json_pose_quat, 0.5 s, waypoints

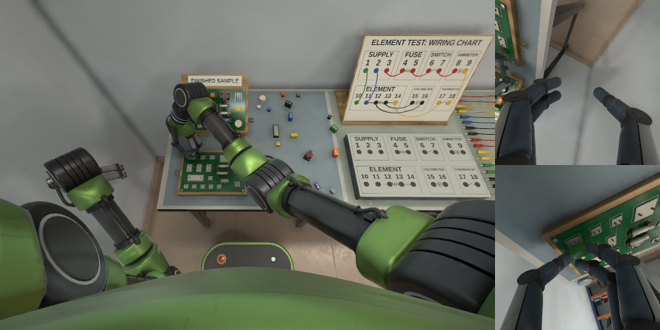R 474 209 13, -41 -8 -91, -28 -94 21, 8, tips 0 -14 144, 12 19 147, -12 3 142. L 355 420 89, 42 -3 -91, -33 93 -18, 48, tips 0 33 145, 12 -32 147, -12 -32 147. Base. Head 0 65. Camera 94 2 741, 42 0 -91, 0 -100 0
{"right": {"position": [0.474, 0.209, 0.013], "rotation": [0.075, 0.964, -0.158, -0.200], "gripper": 0.008, "thumb": [0.000, -0.014, 0.144], "index": [0.012, 0.019, 0.147], "middle": [-0.012, 0.003, 0.142]}, "left": {"position": [0.355, 0.420, 0.089], "rotation": [0.207, -0.183, 0.960, -0.053], "gripper": 0.048, "thumb": [0.000, 0.033, 0.145], "index": [0.012, -0.032, 0.147], "middle": [-0.012, -0.032, 0.147]}, "base": [0.000, 0.000, 0.000], "head": [-0.002, 1.135]}

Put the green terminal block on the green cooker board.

{"right": {"position": [0.475, 0.210, 0.004], "rotation": [0.072, 0.964, -0.161, -0.201], "gripper": 0.000, "thumb": [0.000, -0.002, 0.139], "index": [0.012, -0.003, 0.138], "middle": [-0.012, 0.002, 0.142]}}
